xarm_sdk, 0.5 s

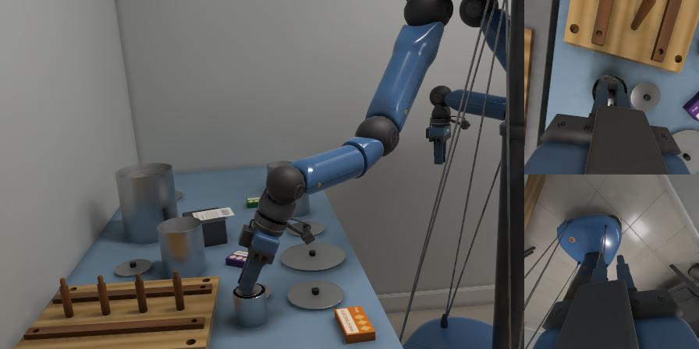R 193 -210 97, 0 0 -100, 5 -100 0, 21. L 225 828 87, 32 28 -91, 66 -75 0, 16. Base. Camera -412 1532 574, 61 -75 -27, -79 -61 -8
right.set_servo_cartesian([193.0, -210.1, 97.2, -179.9, -0.1, 3.0])
right.set_gripper_position(188)
left.set_servo_cartesian([225.3, 828.4, 86.7, 179.9, -25.0, 41.2])
left.set_gripper_position(142)
base.move(0.0, 0.0, 0.0)

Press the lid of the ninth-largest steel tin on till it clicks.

right.set_servo_cartesian([193.1, -210.2, 97.1, -179.9, -0.1, 3.0])
left.set_servo_cartesian([225.2, 827.6, 69.1, 180.0, -25.0, 41.3])
left.set_gripper_position(0)
base.move(0.1, 0.0, 0.0)
